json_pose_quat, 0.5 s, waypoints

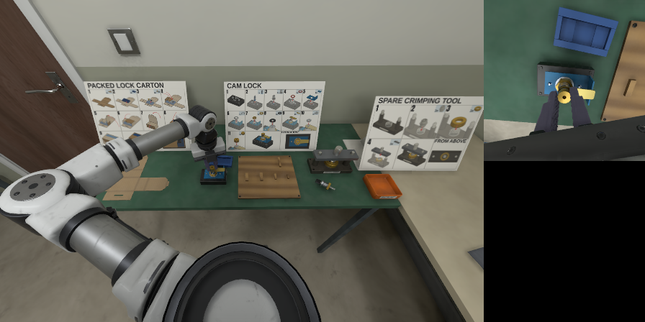R 685 115 80, -1 0 -100, 34 -94 0, 18. Base. Head 0 50. Camera 247 0 634, 64 0 -77, 0 -100 0
{"arm": {"position": [0.685, 0.115, 0.080], "rotation": [0.001, -0.985, -0.170, 0.004], "gripper": 0.018}, "base": [0.000, 0.000, 0.000], "head": [-0.002, 0.872]}

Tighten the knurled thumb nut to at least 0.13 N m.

{"arm": {"rotation": [-0.002, -0.917, 0.398, 0.004], "gripper": 0.000}}
